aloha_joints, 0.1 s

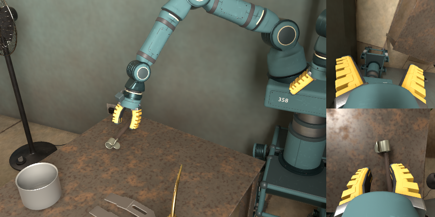R joints 58 42 12 86 -18 18 -44, 498 -631 65, 40 -12 -91, 3 -99 15, 41. L joints -31 34 -2 94 -19 63 39, 516 -27 303, 0 0 -100, 0 -100 0, 87. Torso joints 99. Camera 1405 -89 750, -79 -34 -51, -39 92 -2
[-0.534, 0.601, -0.029, 1.636, -0.324, 1.102, 0.685, 1.00, 1.012, 0.725, 0.215, 1.503, -0.317, 0.310, -0.762, 0.48, 0.099]

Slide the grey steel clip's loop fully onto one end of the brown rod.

[-0.534, 0.600, -0.029, 1.636, -0.324, 1.102, 0.685, 1.00, 1.012, 0.725, 0.215, 1.502, -0.316, 0.310, -0.762, 0.46, 0.099]
